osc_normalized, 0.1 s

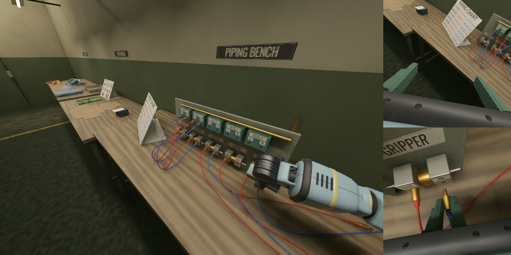R 536 -308 917, 38 -35 -85, -69 -73 -1, 15. L 360 516 1251, 83 -9 -55, -11 -99 0, 110. Base. Camera 169 0 1406, 87 0 -49, 0 -100 0

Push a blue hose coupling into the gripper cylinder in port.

[0.009, -0.010, 0.003, 0.000, 0.000, 0.000, 0.99, 0.000, 0.000, 0.000, 0.000, 0.000, 0.000, -1.00, 0.000, 0.000, 0.000]
